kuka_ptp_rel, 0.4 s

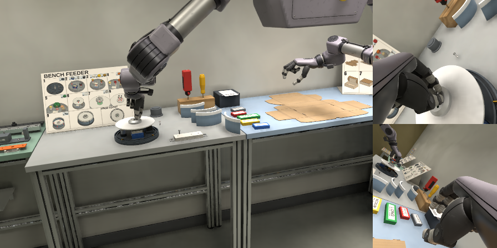R joints -7 34 109 96 -59 -66, 430 -220 177, 25 51 -83, 37 74 56, 40, tips 15 19 124, 23 74 126, 5 75 125, -11 40 66, -27 38 60. L joints -23 53 100 47 -31 -12, 402 521 98, 12 15 -98, -94 32 -6, 3, tips 16 -39 124, 21 -58 125, 5 -54 125, -11 -40 64, -27 -38 58. Torso joints 623. Base. Camera -885 591 503, 92 -20 -34, -23 -97 -6

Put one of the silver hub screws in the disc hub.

R: GRIP(40.6)
L: PTP_REL {A1 0.03, A2 -0.12, A3 -0.19, A4 0.15, A5 0.08, A6 -0.30}
L: GRIP(4.7)
L: SET_thumb({thumb_x 0.6, thumb_y 1.9, thumb_z 0.1})
L: SET_index({index_x 0.0, index_y -1.8, index_z 1.0})
L: SET_middle({middle_x 0.0, middle_y -1.9, middle_z 0.2})
